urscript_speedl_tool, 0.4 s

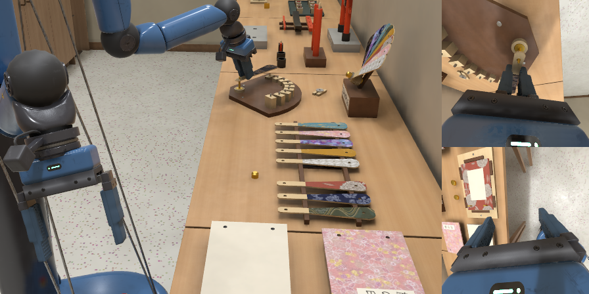R -188 443 583, 23 91 -35, -97 22 -7, 94. L 76 553 1570, 27 92 29, -74 0 68, 17. Base. Camera 1435, 0 46 89, 100 0 0

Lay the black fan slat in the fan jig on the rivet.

speedl(in_tool([0.000, 0.000, 0.000, 0.00, 0.00, 0.00]), a=5) # right
rq_move(0) # right
speedl(in_tool([0.005, 0.002, 0.010, 0.00, 0.00, 0.00]), a=5) # left
rq_move(254) # left
set_base([0.000, 0.000, 0.000])
